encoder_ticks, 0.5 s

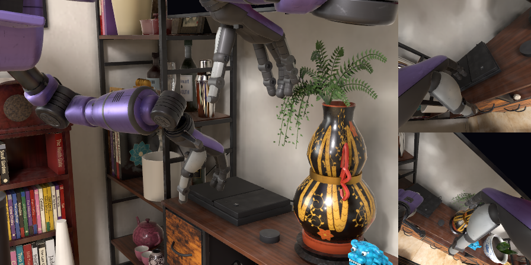R joints 82 36 -77 127 51 -98 84, 649 -137 447, 0 0 -100, 100 0 0, 168, tips 26 -18 216, 37 182 218, 7 183 219, -22 184 213, -49 181 180. L joints 40 21 -69 102 2 -99 71, 698 153 93, 0 22 -98, -98 -21 -5, 129, tips 27 -4 218, 43 -160 220, 11 -160 219, -18 -71 116, -37 -68 105. Torso joints 678. Camera -89 -1060 594, 53 82 -21, 84 -54 -1
2984,2456,1169,3493,2634,929,3004,168,26,-18,216,37,182,218,7,183,219,-22,184,213,-49,181,180,2503,2287,1263,3204,2072,925,2856,129,27,-4,218,43,-160,220,11,-160,219,-18,-71,116,-37,-68,105,678

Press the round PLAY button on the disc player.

2984,2455,1169,3494,2632,928,3005,168,26,-18,216,37,182,218,7,183,219,-22,184,213,-49,181,180,2538,2228,1199,3156,2066,962,2782,129,27,-4,218,42,-159,219,11,-159,219,-18,-71,116,-37,-68,105,679
